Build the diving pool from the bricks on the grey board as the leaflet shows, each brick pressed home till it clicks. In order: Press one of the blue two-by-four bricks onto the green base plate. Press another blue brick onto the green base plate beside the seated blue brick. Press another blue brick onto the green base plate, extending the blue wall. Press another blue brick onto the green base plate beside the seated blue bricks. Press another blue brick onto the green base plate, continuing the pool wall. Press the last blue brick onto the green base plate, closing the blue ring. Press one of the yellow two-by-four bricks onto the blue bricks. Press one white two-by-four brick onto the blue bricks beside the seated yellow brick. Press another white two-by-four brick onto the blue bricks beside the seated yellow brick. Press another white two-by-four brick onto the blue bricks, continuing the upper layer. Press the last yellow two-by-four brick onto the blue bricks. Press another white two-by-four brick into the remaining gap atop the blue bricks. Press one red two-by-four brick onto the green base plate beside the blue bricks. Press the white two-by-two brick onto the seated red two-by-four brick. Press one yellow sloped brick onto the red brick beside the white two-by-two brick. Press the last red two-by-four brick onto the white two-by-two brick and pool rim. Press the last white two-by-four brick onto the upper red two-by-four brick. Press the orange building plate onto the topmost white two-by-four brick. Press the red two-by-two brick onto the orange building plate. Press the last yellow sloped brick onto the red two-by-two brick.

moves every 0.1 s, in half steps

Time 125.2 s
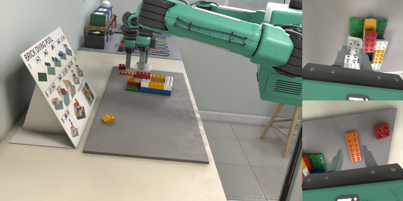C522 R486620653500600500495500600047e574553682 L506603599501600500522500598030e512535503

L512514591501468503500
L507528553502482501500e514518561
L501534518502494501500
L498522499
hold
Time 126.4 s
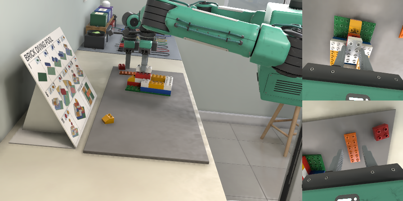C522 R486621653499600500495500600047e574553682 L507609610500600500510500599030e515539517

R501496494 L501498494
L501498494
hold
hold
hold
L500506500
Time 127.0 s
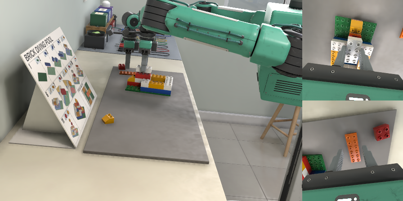C522 R486620652499600500495500600047e574553682 L507610609500600500510500599030e515539516

L500514500500498500500
L503510497
L507500494
L503500499
R503500499 L499502502
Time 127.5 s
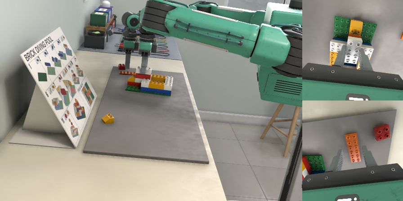C522 R486620652499600500495500600047e574553682 L507611609500600500509500600030e515540517

R503508499 L499508502
R500520500 L501518498
R500532500 L501532498
R500538500 L502542496
R498530499 L502520496
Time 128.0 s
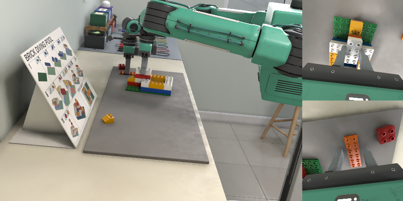C522 R486627652499600500495500600047e574556681 L507612609500600500509500600030e515541517

R498518499e494504493 L502504496
R500506500 L501500498
L503498499
L503498497
hold
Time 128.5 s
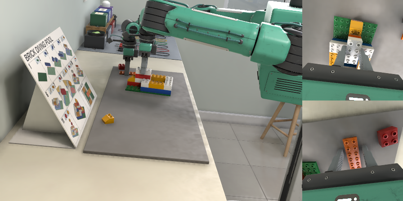C522 R486629653499600500495500600046e573557681 L507612609500600500509500600030e515540517

hold
hold
R501498498500500500460 L502498496500500500516
R501498498500500500460
R502498496500500500468
hold
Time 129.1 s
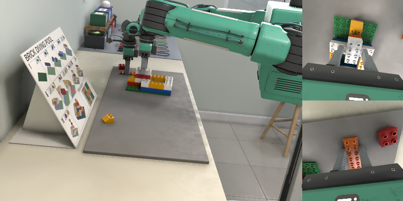C522 R486629653499600500495500600031e573557681 L507612609500600500509500600046e515540517

L501488498
L501468498
R504488491 L500440491
R510472483 L495414476500496500500
R520448461500504500500 L488414449500490500500
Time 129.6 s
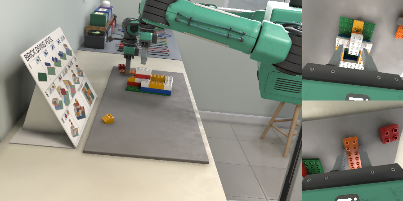C522 R487626650499600500495500600031e574555681 L506598606500600500507500600046e515534514

R532430433500508500500 L478440411500484500500
R540422410500508500500 L472474387500480500500
R543422403500510500500 L467500378501480498500
R547430400500510500500e488462488 L468516381501480498500e493502392
R550436397498510499500e483464484 L469524383500478500500
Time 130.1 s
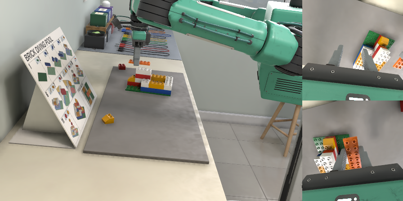C522 R498606626498600500504500600031e574546682 L497596576500600500489500599046e512529486

R549450399499510497500e477472477 L469530383500478500500
R545472408499510497500e473488473 L469536383500480500500
R532500433500508500500 L469542383498480499500
R515524467 L469542388498480499500
R506530492 L472546391500480500500
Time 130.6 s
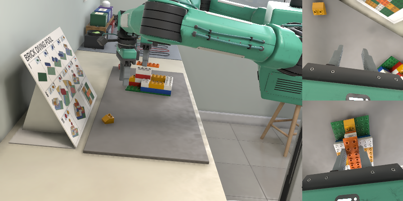C522 R506605609499600500511500599031e570544677 L488606545500600500470500595046e515534459

R503516499498500499500 L471546393500480500500
L472548391498480499500e526524426
L471548393499482502500e528522432
L476542411499484502500e523522449
L485530436500488500500e518514464
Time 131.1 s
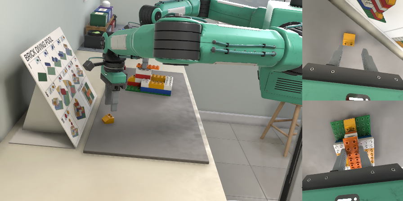C522 R506606609499600500511500599031e569545677 L480619518500600500454500589046e523540438

L491516465e509508484
L497506488e501506498
Le495502506
hold
hold
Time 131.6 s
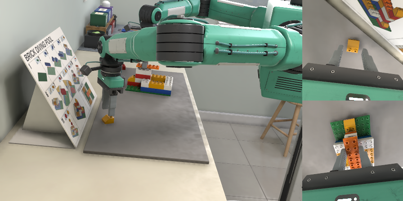C522 R506606609499600500511500599031e569544677 L479621515500600500453500588046e524541435

L503498499500498500500
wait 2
L504498502
hold
R503498503
hold
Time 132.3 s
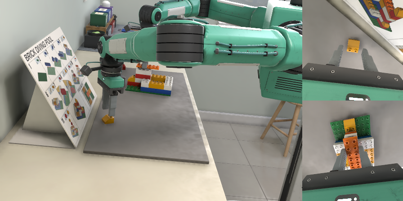C522 R506606609499600500511500599031e570544677 L479621515500600500452500588046e524541435

hold
hold
R502506501 Le498510504
R501514503
R504510500
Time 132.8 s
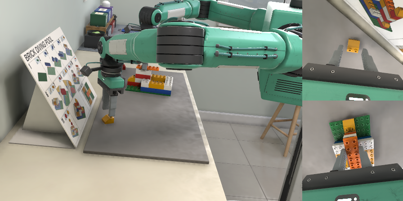C522 R506608609499600499510501599031e570546678 L479621515500600500452500588046e524542435

R507502499
R504500502
R499502506
R500508504
R502518501
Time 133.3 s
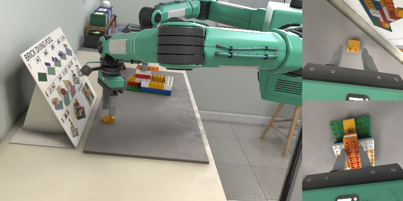C522 R506608609499600499511501599031e570547678 L480620515500600500452500588046e524542435

R502532501
R502540501
R502522501
R504506502
R504504502
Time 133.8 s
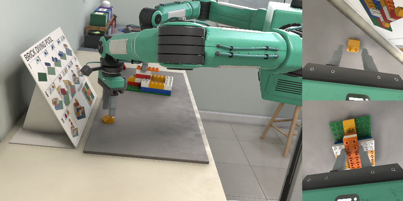C522 R506609609499600500511500599031e570547678 L479621515500600500452500588046e524542436

R504502502
hold
hold
R502498501500500500500
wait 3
R502498501500500500515
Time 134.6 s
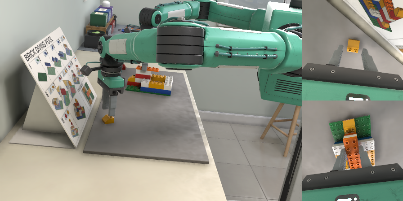C522 R506609609499600500511500599031e570547678 L479621515500600500452500588046e524542435

hold
hold
hold
hold
R504486500
R504468502
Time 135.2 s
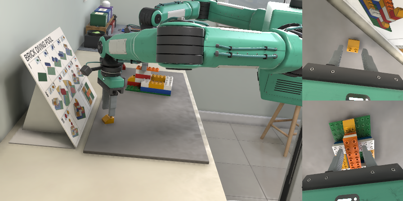C522 R506608609499600500511500599046e570547678 L479621515500600500452500588046e524542435

R498456510500498500500
R492452523500496500500
R479470552500492500500
R465498583500488500500
R457520601500484500500e517508516
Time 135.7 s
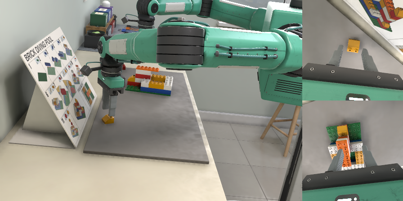C522 R501600620499600500505500600046e573544681 L479621515500600500452500588046e524542435

R455530605500484500500
R456534603500484500500
R456538603502484501500
R456540603502484501500
R457544601502486501500
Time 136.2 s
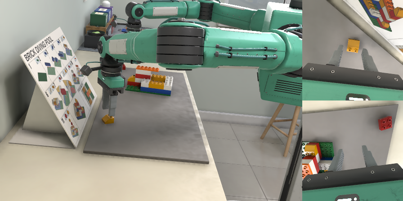C522 R489610649500600500489500599046e576550683 L479621515500600500452500588046e524542435

R456544599501486503500e484522486
R459544593501486503500e480520480
R469534574502488501500 Le497502507
R481524548502492501500e480518480
R489512524e482508486
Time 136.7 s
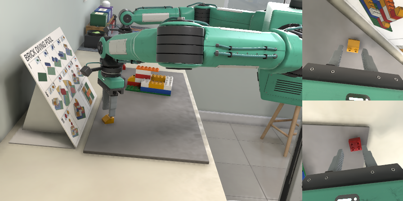C522 R480621671500600500478500598046e572555680 L479621515500600500452500588046e524542435

Re487498490
hold
hold
hold
hold
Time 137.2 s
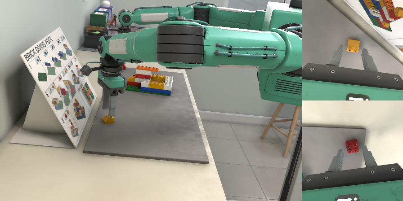C522 R479621672499600500478500598046e572555679 L479621515500600500452500588046e524542435

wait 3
R501496498
hold
hold
R503498499
hold
R503502499
R504510502
R504518502
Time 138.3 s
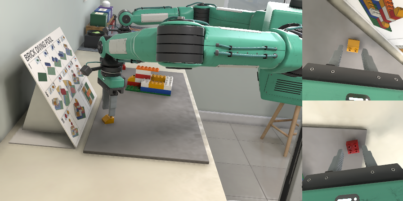C522 R479621671499600500478500598046e572555679 L479621515500600500452500588046e524542435

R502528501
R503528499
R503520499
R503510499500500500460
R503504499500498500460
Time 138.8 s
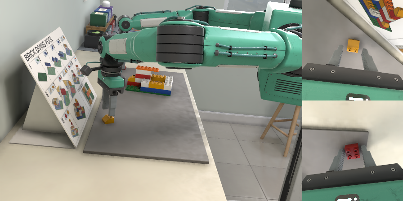C522 R479628672499600500478500598032e571558679 L479621515500600500452500588046e524542435

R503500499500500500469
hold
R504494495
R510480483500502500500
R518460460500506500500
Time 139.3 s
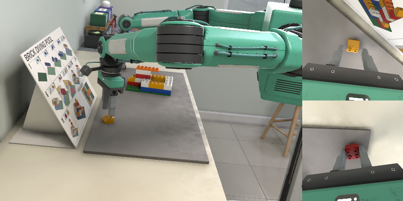C522 R480625669499600500479500598031e572558679 L479621515500600500452500588046e524542435

R530444428500510500500e510470511
R539438403500514500500e505464509
R541438393498516499500
R542442390498518499500
R543442388498518499500
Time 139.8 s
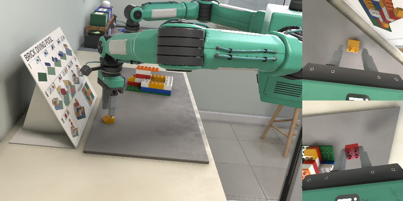C522 R490610642499600500494500600031e575550682 L479620515500600500452500588046e524543435

R547448385498518499500
R546450382498518499500e478478479
R543458388501518498500e471478472
R539470402500516500500e473482473
R531490422498512499500e475494473
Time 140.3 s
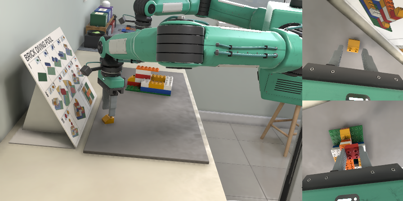C522 R501600613499600500509500600031e570544677 L479621515500600500452500588046e524541435

R516510459
R508520488
R504514500
hold
hold
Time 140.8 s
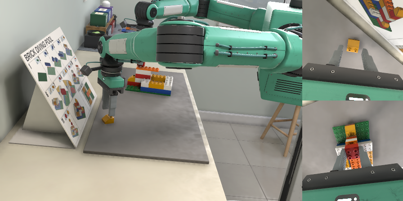C522 R502603610500600500511500599031e568545676 L479621515500600500452500588046e524542435

R498506499
R497514501
R503512499
R506502496
R504500502
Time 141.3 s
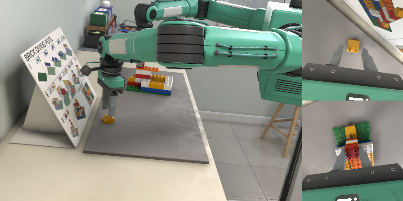C522 R501605610499600500511500599031e568546675 L479621515500600500452500588046e524542435

R500502504500500500500 L502500501
R500508504 L501506503
R502516501 L500514504
R502526501 L500524504
R502530501 L501530503
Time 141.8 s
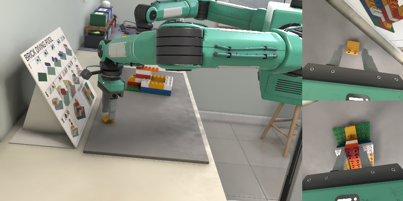C522 R501605610499600500511500599031e568547675 L479625515500600500452500588046e523543436

R502518501 L500524500
R502504501 L499514502
R502502501
L502498501
hold
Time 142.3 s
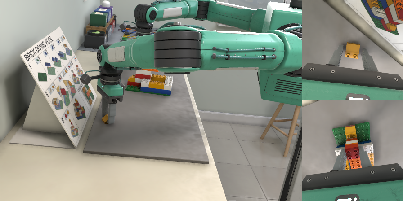C522 R501606610499600500511500599031e568547675 L479628515500600500452500588046e523545437

hold
hold
hold
L501498503
L503498503
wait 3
R502498501
hold
hold
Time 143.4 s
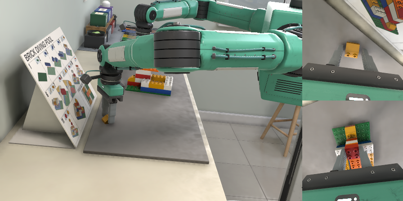C522 R501606610499600500511500599031e568547675 L479628516500600500452500588046e523545437

L502498501
R502498501500500500516 L502498501499500502460
L502498501499500502460
L502498501500500500464
hold
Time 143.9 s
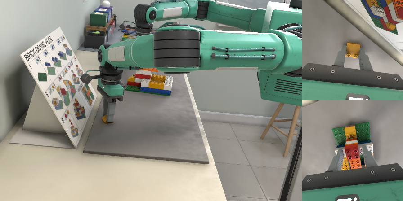C522 R501605610499600500511500599047e568547675 L479628516500600500452500588030e523545437

R503492499 L505494504500502500500
R503474499 L506482516500504500500
R502450505 L510468537500506500500
R497426521 L518456567500512500500
R489422545 L526448590500516500500
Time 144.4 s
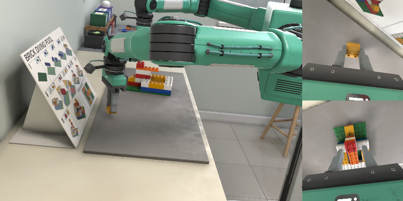C522 R500593613499600500511500599047e569543676 L482620527500600500459500591030e521543442

R476448579e521478518 L529446603500518500500
R465482607e522492521 L528448604500518500500e470472587
R461508616e520508520 L527452606500520500500
R462524615e513516515 L528452609500520500500
R465534609 L529456607500520500500
